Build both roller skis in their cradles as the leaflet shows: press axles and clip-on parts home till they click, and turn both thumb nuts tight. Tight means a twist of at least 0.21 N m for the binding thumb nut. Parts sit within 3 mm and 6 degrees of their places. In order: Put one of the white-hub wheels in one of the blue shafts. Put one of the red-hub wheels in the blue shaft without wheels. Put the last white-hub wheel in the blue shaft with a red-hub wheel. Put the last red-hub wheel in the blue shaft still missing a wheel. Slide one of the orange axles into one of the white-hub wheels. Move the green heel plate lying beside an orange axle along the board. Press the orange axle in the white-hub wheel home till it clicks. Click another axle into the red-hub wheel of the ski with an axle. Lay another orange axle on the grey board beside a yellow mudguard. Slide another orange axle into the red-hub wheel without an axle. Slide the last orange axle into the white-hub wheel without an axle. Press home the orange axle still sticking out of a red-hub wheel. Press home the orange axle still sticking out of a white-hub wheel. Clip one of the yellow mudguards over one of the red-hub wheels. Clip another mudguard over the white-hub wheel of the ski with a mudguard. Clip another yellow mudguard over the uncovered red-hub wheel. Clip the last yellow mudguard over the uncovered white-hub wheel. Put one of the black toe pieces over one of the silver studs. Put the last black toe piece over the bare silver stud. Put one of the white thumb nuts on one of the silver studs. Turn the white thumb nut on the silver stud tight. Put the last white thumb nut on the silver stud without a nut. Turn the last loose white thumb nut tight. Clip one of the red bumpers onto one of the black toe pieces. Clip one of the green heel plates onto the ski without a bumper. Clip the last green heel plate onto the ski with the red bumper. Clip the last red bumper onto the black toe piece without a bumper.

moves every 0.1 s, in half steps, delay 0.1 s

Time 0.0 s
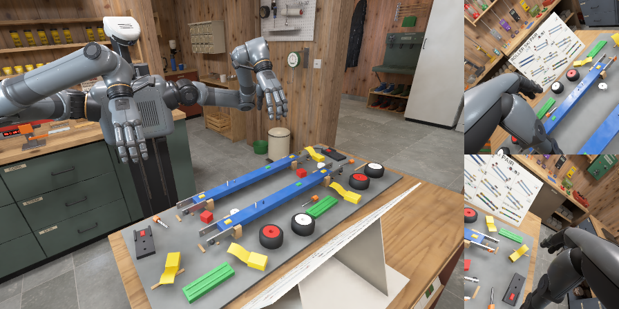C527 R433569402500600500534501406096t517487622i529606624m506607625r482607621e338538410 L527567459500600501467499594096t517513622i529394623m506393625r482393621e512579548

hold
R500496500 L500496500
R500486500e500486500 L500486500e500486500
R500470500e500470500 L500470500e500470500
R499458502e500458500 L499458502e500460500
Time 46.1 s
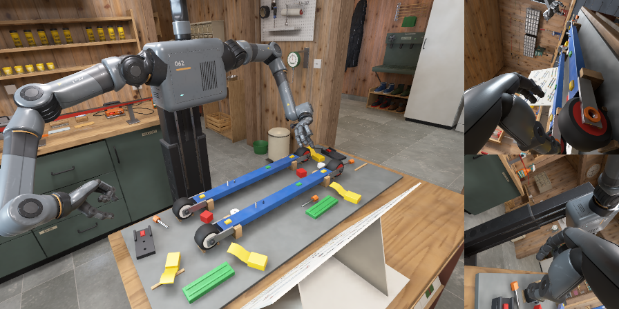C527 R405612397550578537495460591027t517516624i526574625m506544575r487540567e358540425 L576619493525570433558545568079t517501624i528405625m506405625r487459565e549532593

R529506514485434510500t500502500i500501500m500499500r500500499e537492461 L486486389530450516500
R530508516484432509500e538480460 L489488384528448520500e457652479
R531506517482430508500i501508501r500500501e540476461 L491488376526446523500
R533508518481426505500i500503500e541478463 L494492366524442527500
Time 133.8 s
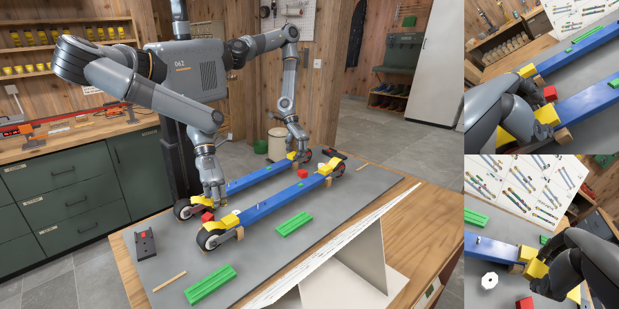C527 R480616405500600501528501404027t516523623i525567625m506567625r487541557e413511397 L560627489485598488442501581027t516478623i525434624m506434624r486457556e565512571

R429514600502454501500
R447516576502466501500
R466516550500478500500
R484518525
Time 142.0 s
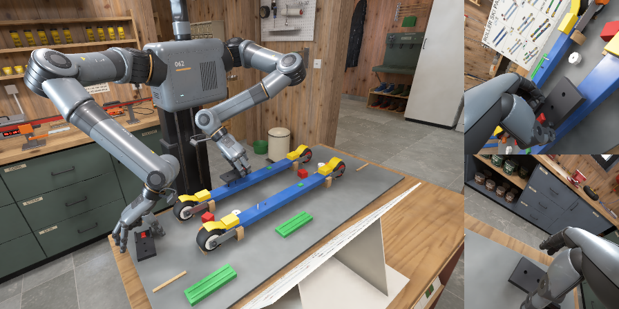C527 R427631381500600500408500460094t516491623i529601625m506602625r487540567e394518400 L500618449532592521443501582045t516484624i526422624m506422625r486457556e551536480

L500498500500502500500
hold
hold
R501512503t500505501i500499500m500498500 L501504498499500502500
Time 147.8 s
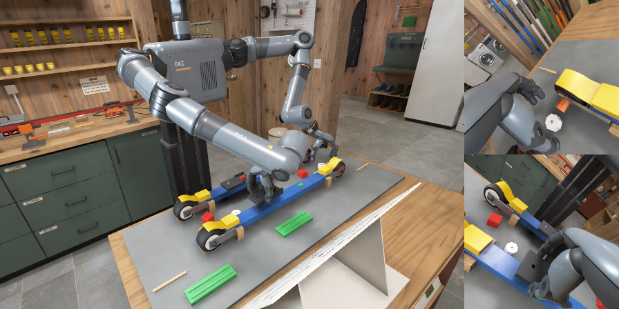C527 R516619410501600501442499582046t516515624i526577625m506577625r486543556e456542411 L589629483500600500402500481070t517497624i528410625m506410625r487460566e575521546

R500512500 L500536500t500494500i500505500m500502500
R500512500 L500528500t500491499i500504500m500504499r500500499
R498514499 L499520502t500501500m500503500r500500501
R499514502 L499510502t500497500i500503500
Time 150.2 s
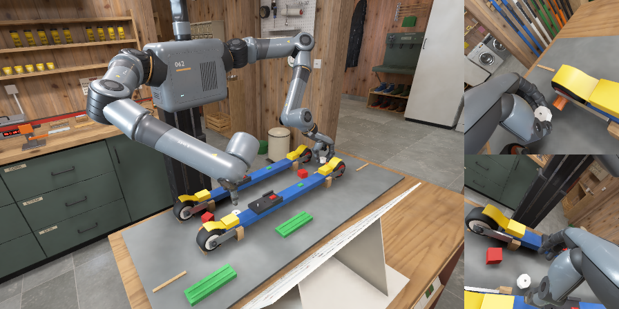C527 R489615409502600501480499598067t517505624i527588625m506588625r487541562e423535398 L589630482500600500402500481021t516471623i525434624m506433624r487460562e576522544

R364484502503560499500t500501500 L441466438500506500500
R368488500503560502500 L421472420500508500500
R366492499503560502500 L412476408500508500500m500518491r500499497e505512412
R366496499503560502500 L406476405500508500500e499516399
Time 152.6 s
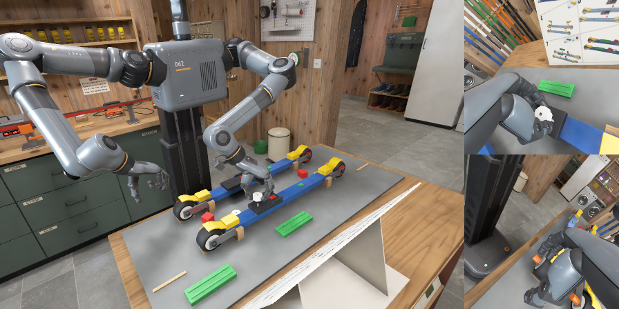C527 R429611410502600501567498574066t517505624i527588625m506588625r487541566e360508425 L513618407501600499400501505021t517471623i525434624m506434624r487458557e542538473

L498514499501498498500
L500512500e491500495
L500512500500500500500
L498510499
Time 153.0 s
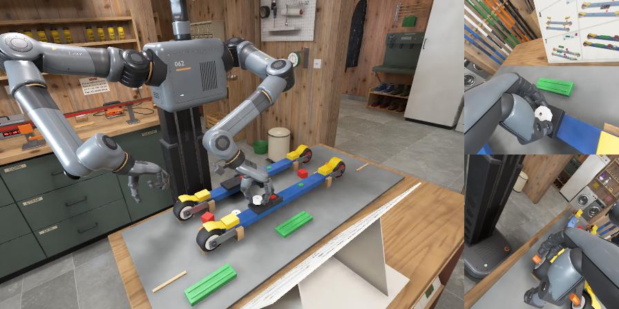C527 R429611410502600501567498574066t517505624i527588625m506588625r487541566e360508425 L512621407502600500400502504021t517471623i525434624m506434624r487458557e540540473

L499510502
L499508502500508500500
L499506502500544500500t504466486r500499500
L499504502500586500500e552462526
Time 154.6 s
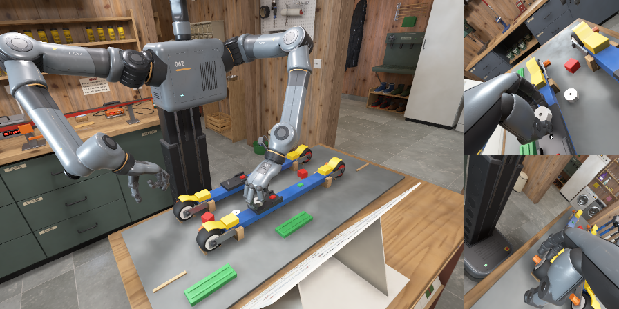C527 R429611410502600501567498574066t517505624i527588625m506588625r487541566e360508425 L513623407501600500580500559021t517472623i525434624m506434624r486457557e556516482

Re501502498 L501502498500612500500e456574460
L503502499501610498500e448592462
L504504500502606497500
L504506500502600497500
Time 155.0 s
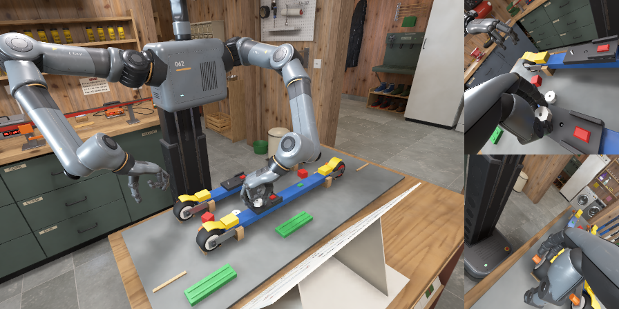C527 R429611410502600501567498574066t517505624i527588625m506588625r487541566e359508425 L513623407501600499598499482021t517471623i525434624m506434624r486457557e546528474

L503504499501578498500
L501504498500546500500
L502504501500522500500e468536496
hold
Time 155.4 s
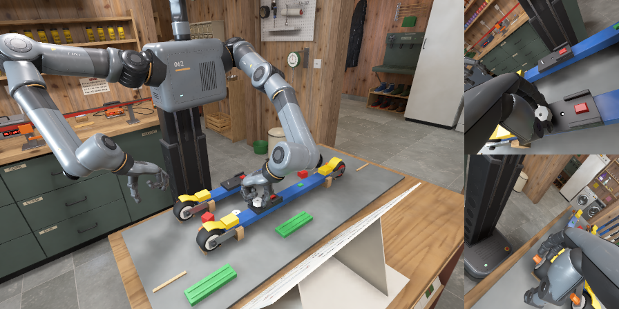C527 R429611410502600501567498574066t517505624i527588625m506588625r487541566e359508425 L513623406501600500579499439021t517472623i525434624m506434624r486457557e529541467

L502504501
hold
Lt503470488i499516495m500515494
Lt501487496i500507498m500506498
L502502501t500501500i500499500m500499500
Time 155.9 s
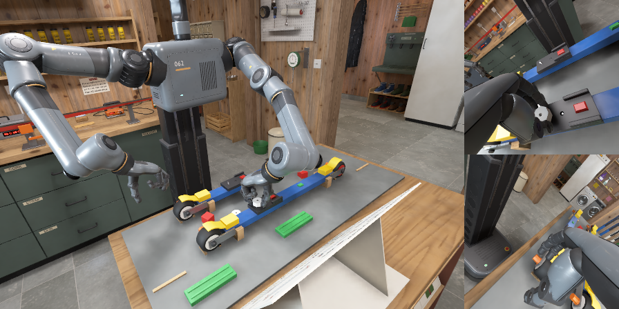C527 R429611410502600501567498574066t517505624i527588625m506588625r487541566e360508425 L513623406501600500578499438021t517472623i525434624m506434624r486457557e528543468

L502500501t500501500i500499500
L503500499500498500500t500501500i500498500m500499500
L503502499500472500500t500501500i500498500m500498500
L502502501500438500500t500504500i500496500m500496500
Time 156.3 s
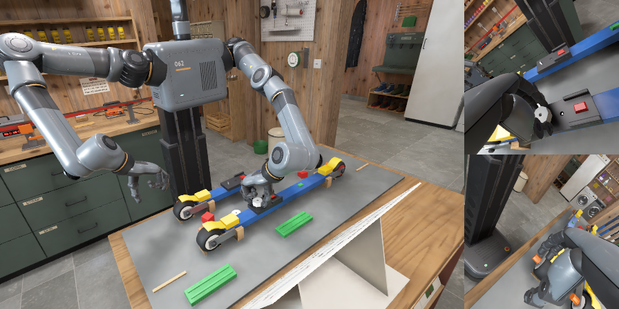C527 R429611410502600501567498574066t517505624i527588625m506588625r487541566e360508425 L513623406501600500580499440026t517474623i525431625m506431624r486457557e528543468

L503498504500416500500t500511500i501490500m500489500r500502504
L500496504500402500500t500509500m500491500r500503507
L498496503497394501500i500495500m500495500
L496496503497390501500r500501506
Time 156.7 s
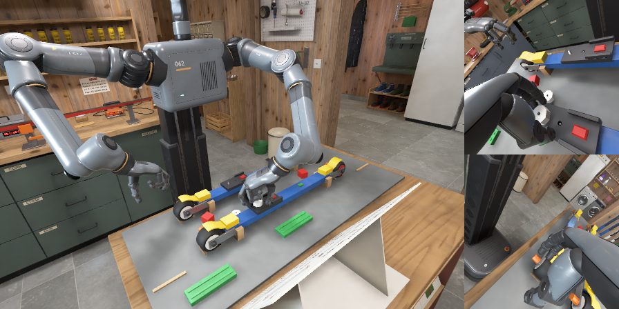C527 R430611410502600501567498574066t517505624i527588625m506588625r487541566e360508425 L514624407502600501600498500044t517483623i526422625m506422625r487459561e546533475

L495496502499390502500m500501500
L496496500499388502500r500500503
L496498500497388501500t500499500
L496498500497388501500
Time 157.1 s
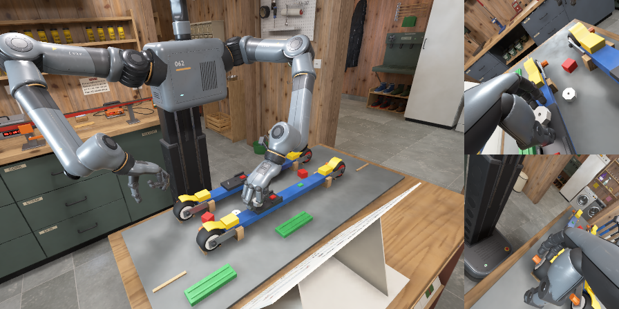C527 R429611410502600501567498574066t517505624i527588625m506588625r487541566e360508425 L513624407501600501569499573045t517484623i526423625m506423625r487460566e559523486

L496498500497390501500e455428461
L497498496498388499500e450450459
L501500498499388497500e464498466
L503502502501388498500
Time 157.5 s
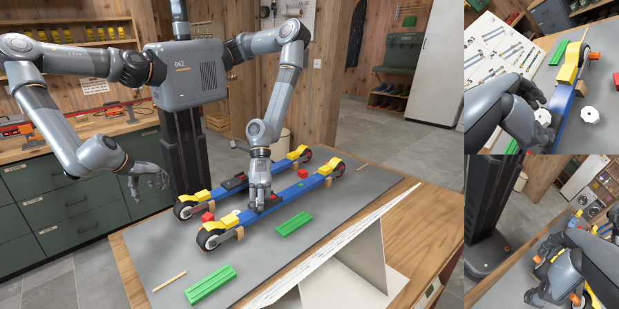C527 R429611410502600501567498574066t517505624i527588625m506588625r487541566e360508425 L512623406500600499494501600044t517483623i526423625m506423625r487460567e552510480

L503502504501388498500
L502502501502388497500
L498500499502390497500e444538457
L497500498501390498500
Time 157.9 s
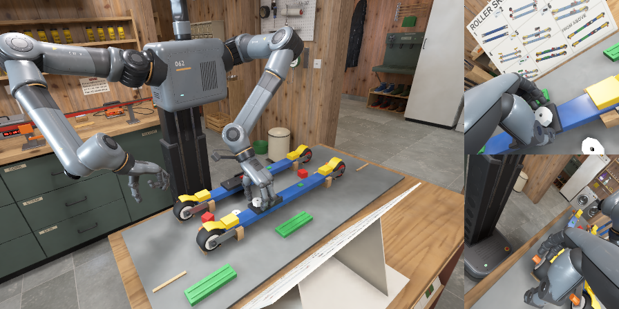C527 R429611410502600501567498574066t517505624i527588625m506588625r487541566e360508425 L513623407500600499423501564044t517483623i526423625m506423625r487460567e545515473

L498500499501388498500e441552465
L500500500501388498500
L500500500501394498500
L500500500503410499500e450548484
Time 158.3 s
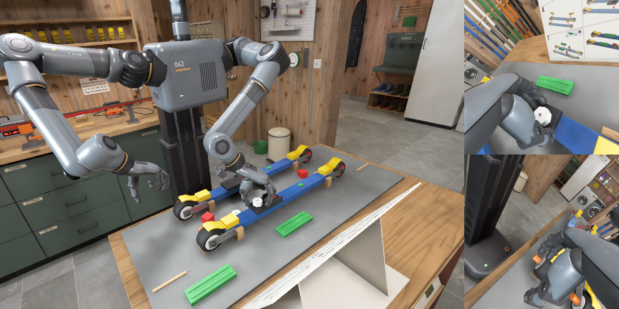C527 R429611410502600501567498574066t517505624i527588625m506588625r487541566e359508425 L513623406501600499401501489044t517483623i526423625m506423625r487460567e533526467

L499500502503434499500
L499500502500466500500
hold
hold
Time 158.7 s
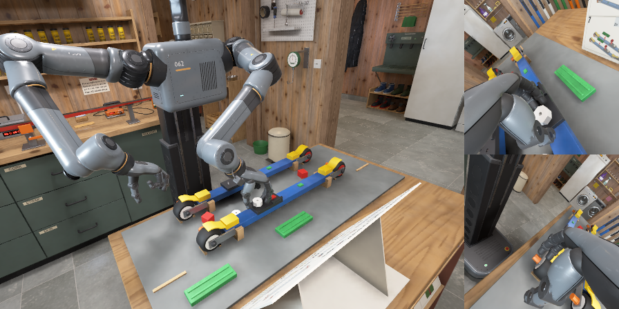C527 R429611410502600501567498574066t517505624i527588625m506588625r487541566e359508425 L512623406501600500413501451044t517483623i526423625m506423625r487460567e526533465

hold
hold
L501496498t500496500i500504500m500504500
Lt500491500i499509500m500509500
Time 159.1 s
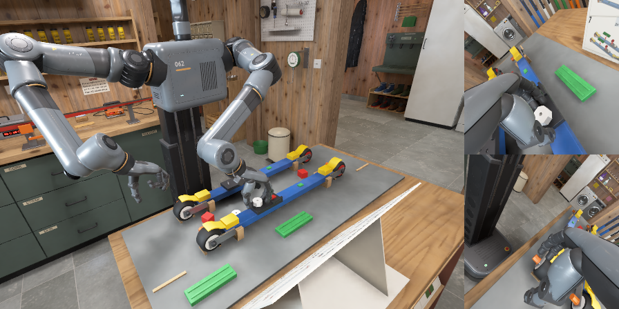C527 R429611410502600501567498574066t517505624i527588625m506588625r487541566e359508425 L513623406502600500413501451044t517483623i526423625m506423625r487460567e526533465

L502496501t500489500i499512500m500512500
Lt500490500i499512500m500512500
Lt500491500i499506500m500505500
L500500500501508498500t501496499i500503499m500503499
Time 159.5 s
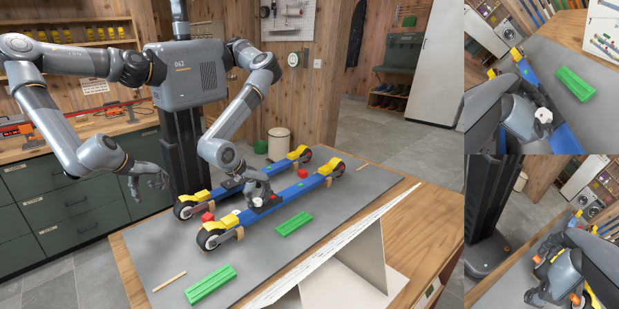C527 R429611410502600501567498574066t517505624i527588625m506588625r487541566e359508425 L513622406502600500413501451025t517475624i525434625m506433625r487460567e527533465

L498502499501546498500t502481494i499509497m500509496r500500498
L498502499502586501500t504468487i499517494m500516492r500500497e538458510
L500500500501606503500t504465485i498519493m500518491
L500500500500610500500t504464485i498521493m500520491r500500497e550442521
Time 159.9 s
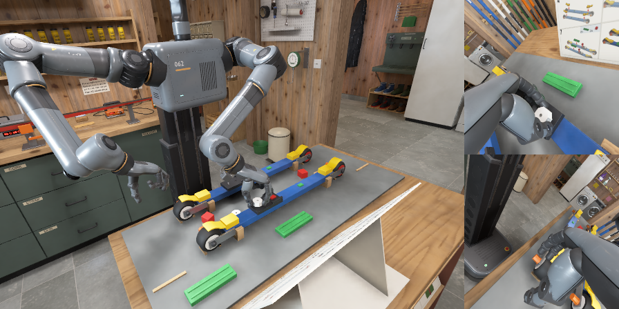C527 R429611410502600501567498574066t517505624i527588625m506588625r487541566e360508425 L513622406502600501400502491022t517472623i525434625m506434625r487460564e531528466

L499498502500608500500r500500497
L500498500500608500500e552446534
L500500500502610501500t505464484r500500497
L502498501502610501500e551466540
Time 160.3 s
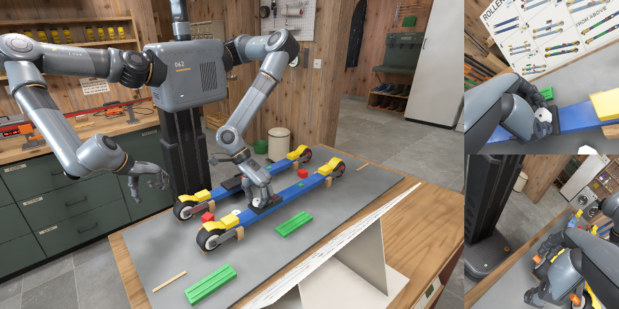C527 R429611410502600501567498574066t517505624i527588625m506588625r487541566e359508425 L513623406502600500425502566021t516473623i525436625m506434624r487460561e541517471

L502498501499610502500e548474541
L501500498499610502500i499518493r500499498
L501498498501610503500
L503498499501610503500
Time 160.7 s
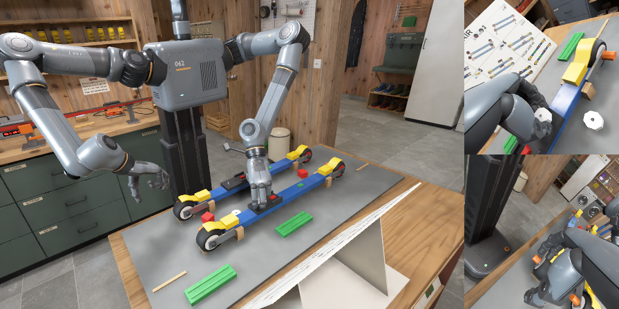C527 R429611410502600501567498574066t517505624i527588625m506588625r487541566e360508425 L512623407502600500497500600021t516473623i525436625m506434625r487459559e552512479

L503500499499610502500r500499498
L504500497500610500500
L504498497500610500500
L502500497502608501500
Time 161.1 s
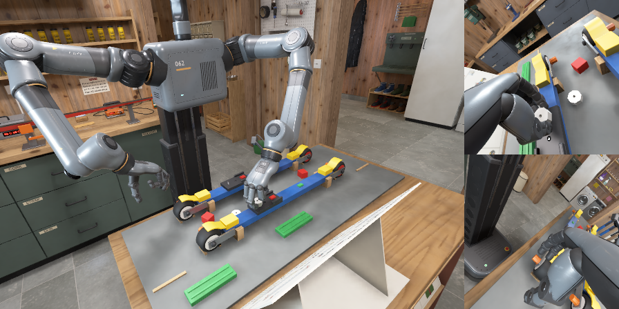C527 R429611410502600501567498574066t517505624i527588625m506588625r487541566e360508425 L512623407502600500571498570021t516473623i525436624m506434625r487458557e557517484

L502500497502608501500
L502500497502608501500
L500500496502608501500
L498500495500604500500e415576451
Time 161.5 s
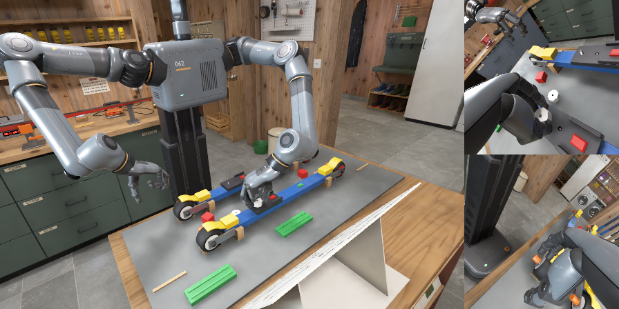C527 R429611410502600501567498574066t517505624i527588625m506588625r487541566e360508425 L513623407502600500600498497021t516473623i525436624m506434625r487458557e549526476

L498500495500594500500
L500500496502580501500
L497500496500556500500
hold
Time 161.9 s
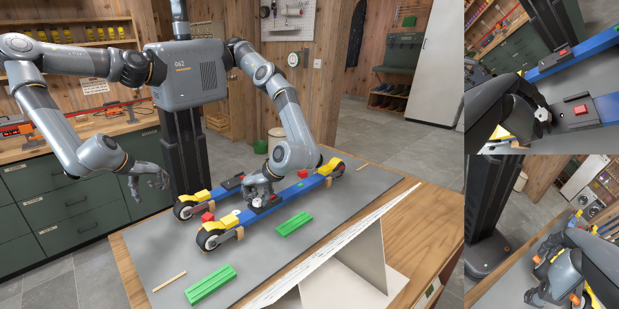C527 R429611410502600501567498574066t517505624i527588625m506588625r487541566e359508425 L513623407501600500577499437021t516472623i525436624m506434624r487458557e530541468

hold
L497498498500500500500t505465486m500518492r500499500
Lt502482495i499509498m500509497
Lt500501500i500499500m500501500r500501500
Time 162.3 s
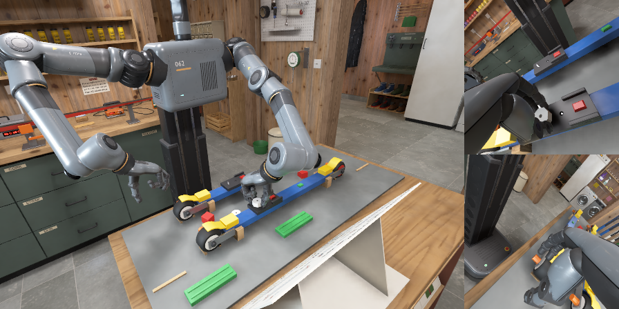C527 R429611410502600501567498574066t517505624i527588625m506588625r487541566e360508425 L513623407501600500573499432021t516473623i525436624m506434625r486458556e526544467

L497496498m500499500r500501500
L498496499500492500500t500501500i500498500m500498500
L501498498500462500500t500500499i500498500m500498500e552474513
L500500500498432499500t500502500i500497500m500497500
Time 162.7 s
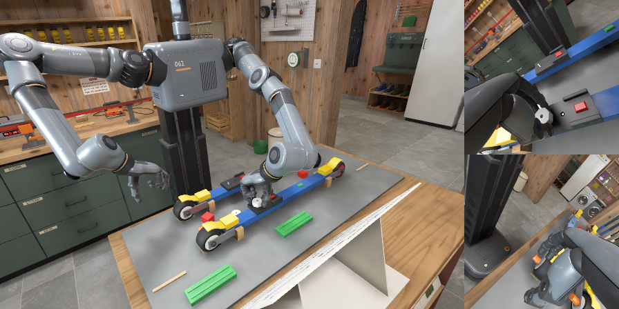C527 R429611410502600501567498574066t517505624i527588625m506588625r487541566e360508425 L513623407502600500577499436026t516476624i525434625m506432625r487458556e527543467

L498496499498410499500t500508500i501491500m500492500r500501504
L500496500497398501500t500509500i501488499m500491499r500501505
L500496500497392501500t500506500i501492500m500493500r500500507
L497496501497388501500m500497500r500501506
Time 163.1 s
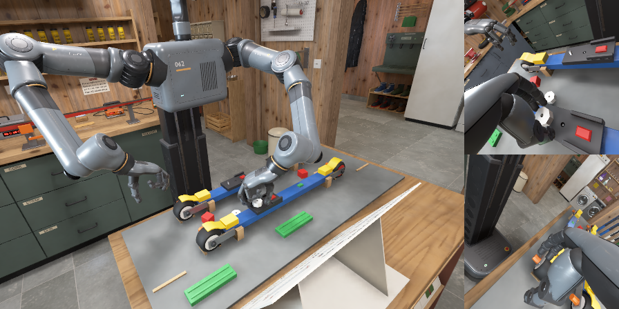C527 R429611410502600501567498574066t517505624i527588625m506588625r487541566e359508425 L513623407503600500600497498042t516483623i526424624m506424624r487459560e547533475

L498498499499388502500r500500505
L500500500499388502500i500501500
L498500499497388501500
L496500500497390501500r500500501
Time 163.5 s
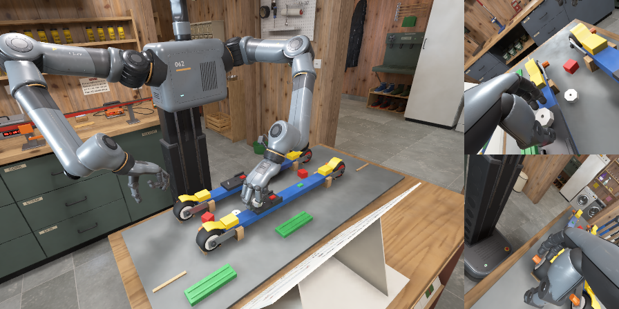C527 R429611410502600501567498574066t517505624i527588625m506588625r487541566e359508425 L512622407502600501569498572045t516484623i526423625m506423625r487459566e559523486

L498500499497390501500e435410448
L501500498498392499500
L505500498499392497500e423456448
L510500499499390497500e458504468
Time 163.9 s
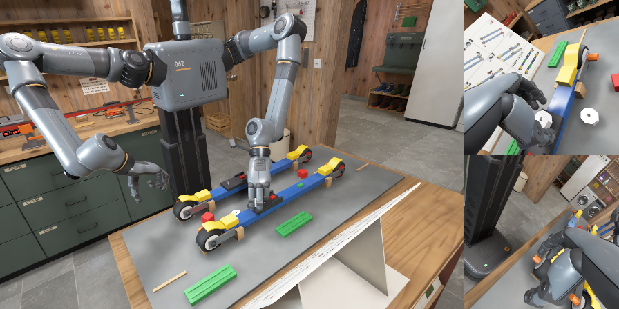C527 R429611410502600501567498574066t517505624i527588625m506588625r487541566e360508425 L512622406500600500497500600044t516484623i526423625m506423625r487460567e548505477

L510504503500388496500e492554482
L508506507502390497500e492564482
L506504506504390497500e468558471
R500500500 L502502501502390497500e452548467
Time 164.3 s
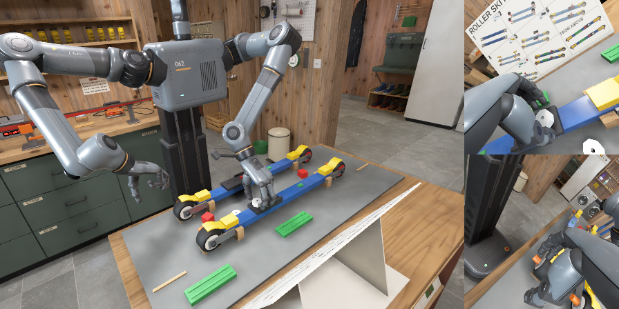C527 R429611410502600501567498574066t517505624i527588625m506588625r487541566e359508425 L513622406500600499425501566044t516484623i526423625m506423625r487460567e543512472

Re500500500 L497502501502388497500e455566473
L499500502501388498500
L503502504501394498500
L503502502501404498500
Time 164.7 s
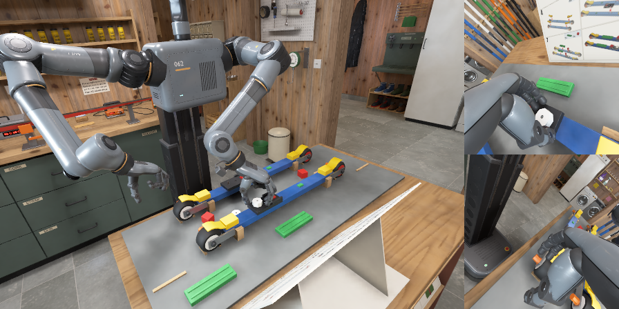C527 R429611410502600501567498574066t517505624i527588625m506588625r487541566e360508425 L513621406501600499400501491044t516484623i526423625m506423625r487460567e534525467

L501502503503426499500
L499502502503464499500
hold
L499500502498500499500
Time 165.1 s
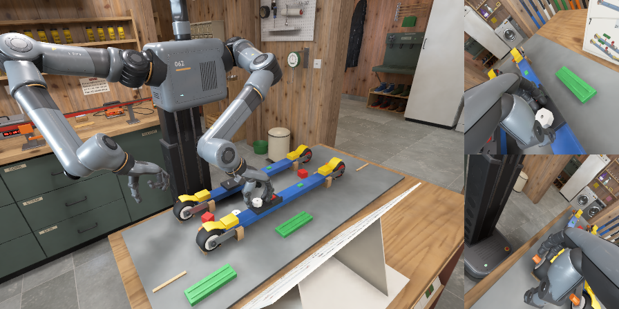C527 R429611410502600501567498574066t517505624i527588625m506588625r487541566e360508425 L513622406502600501413502451044t516484623i526423625m506423625r487460567e527533465

hold
L502498501500500500500
L500500500t501495500i500505500m500505500
L500502500t501489500i499511500m500511500
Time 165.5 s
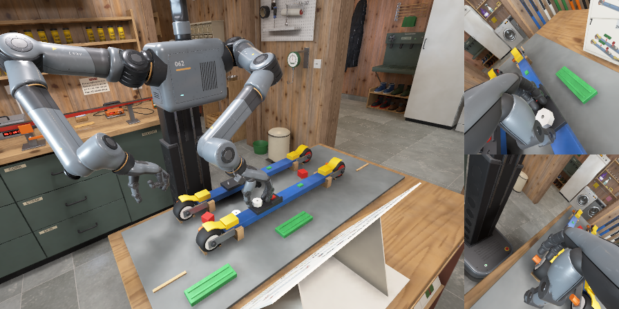C527 R429611410502600501567498574066t517505624i527588625m506588625r487541566e360508425 L513622406502600500413502451044t516484623i526423625m506423625r487460567e527533465

L500504500499500502500t500488500i499512500m500512500
Lt500489500i499512500m500512500
Lt500502500i499506500m500506500
Lt501495499i500503499m500503499
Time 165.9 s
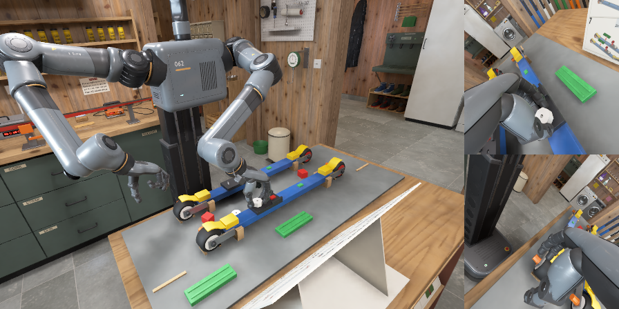C527 R429611410502600501567498574066t517505624i527588625m506588625r487541566e360508425 L513622406501600500413501451025t517475624i525434625m506434626r487460567e527533465

L500502500500520500500t502479493i499509496m500508495r500500498
L498502499500564500500t504465487i499515494m500514493r500500497
L498500499500598500500t504462484i499518493m500516492e547450514
L500498500500608500500i498520493m500518492r500500497
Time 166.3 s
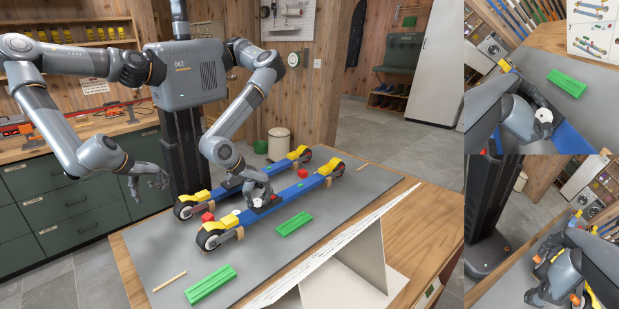C527 R429611410502600501567498574066t517505624i527588625m506588625r487541566e360508425 L513623406501600500402501479022t517473623i525434624m506435624r487460565e530531466

L502498501500610500500r500500497
L501498503500608500500e554446530
L499500502500610500500r500500497
L500500500499610502500e553456541
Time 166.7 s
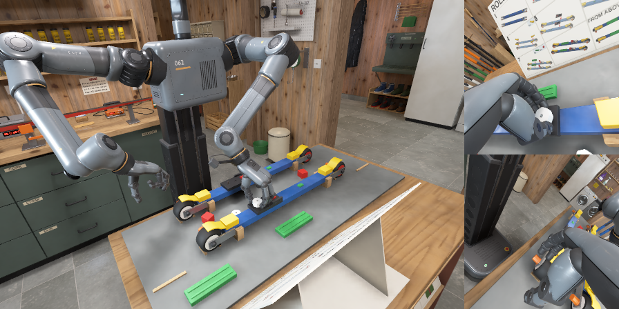C527 R429611410502600501567498574066t517505624i527588625m506588625r487541566e360507424 L513623406502600500418501557021t517473623i525434625m506435624r487460561e541520470

L500498500499610502500
L502498501500610500500r500499497e550478546
L500498500501610503500
L501498498501610503500
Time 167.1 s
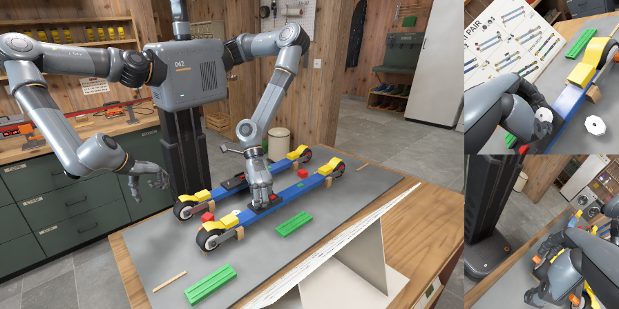C527 R429611410502600501567498574066t517505624i527588625m506588625r487541566e360508425 L513623407502600500485500599021t517473623i525434625m506435624r487459558e552513479

L502498501499610502500
L502498501500610500500r500499499
L503500499500610500500
L503500499501608503500e486542481
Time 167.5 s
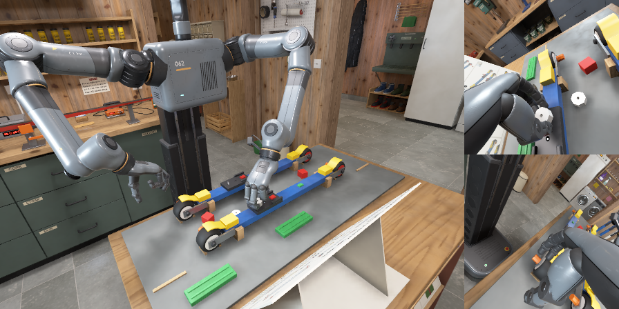C527 R429611410502600501567498574066t517505624i527588625m506588625r487541566e360508425 L513623407502600500562499578021t516473623i525435625m506435624r487458557e558516485

L503500499501608503500
L501500498500610500500
L501500498500610500500
L501500498500610500500
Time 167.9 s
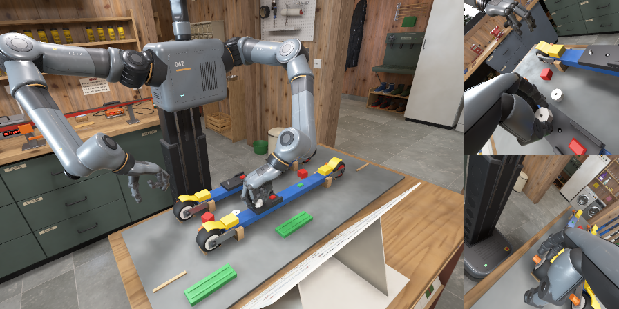C527 R429611410502600501567498574066t517505624i527588625m506588625r487541566e359508425 L513623407501600499600499508021t516473623i525435625m506435624r486458556e551525478

L501500498501604498500e407576453
L501500498501590498500
L501500498501568498500
L498500499501538498500
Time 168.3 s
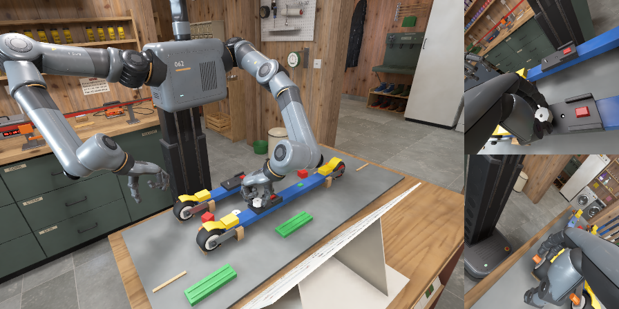C527 R429611410502600501567498574066t517505624i527588625m506588625r487541566e359508425 L513623407501600500580499441021t516473623i525435625m506435624r486458556e533539469

hold
hold
hold
L500498500t503476492i499513496m500512495
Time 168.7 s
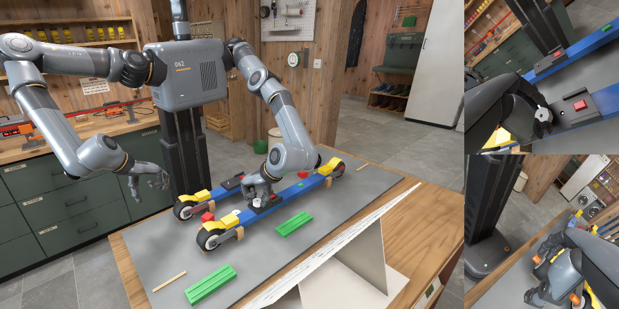C527 R429611410502600501567498574066t517505624i527588625m506588625r487541566e360508425 L513623407501600500574499432021t516473623i525435625m506435624r486458556e525545467

L500496500t501494499i500503499m500503499
Lt500501500i500499500m500499500
L500496500498494499500t500501500i500499500m500499500
L502498501498462499500t500501500i500498500m500498500
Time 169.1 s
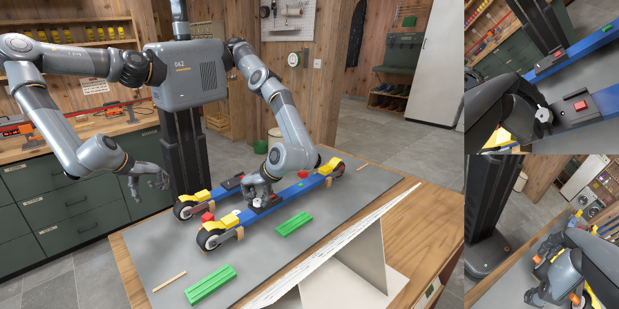C527 R429611410502600501567498574066t517505624i527588625m506588625r487541566e360508425 L513623407501600500574499433025t517475623i525433625m506434625r486458556e526544467

L500498500500428500500t500501500i500498500m500498500e590456532
L500498500499408502500t500506500i501493500m500493500r500501502
L500496500499396502500t500510500i501491500m500490500r500501505
L499496502499390502500t500508500m500492500r500500506
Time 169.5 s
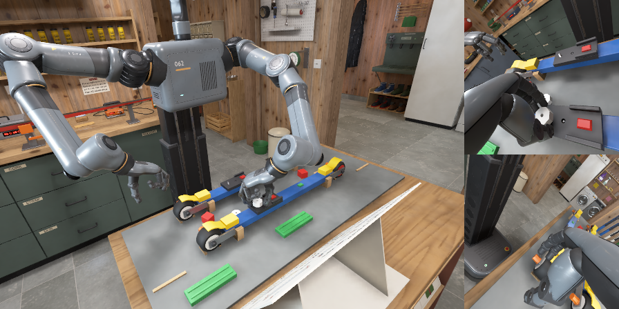C527 R429611410502600501567498574066t517505624i527588625m506588625r487541566e360508425 L513623407502600500598498480033t516479624i526428625m506429625r487458557e542536472

L497496501497388501500t500504500r500501506
L498498499497388501500i500499500r500501505e554448551
L498498499499388502500t500499500r500501504
L498500499499388502500
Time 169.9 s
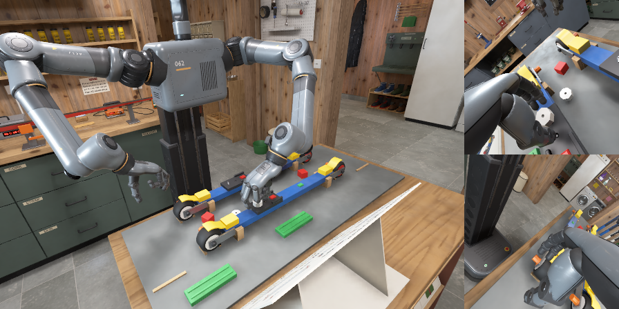C527 R429611410502600501567498574066t517505624i527588625m506588625r487541566e360508425 L513623407502600501581498558045t516485623i526423625m506423625r487459565e558526485

L496500500497390501500
L497500498497390501500
L501500498498388499500e431438448
L506500497499388497500e452482462
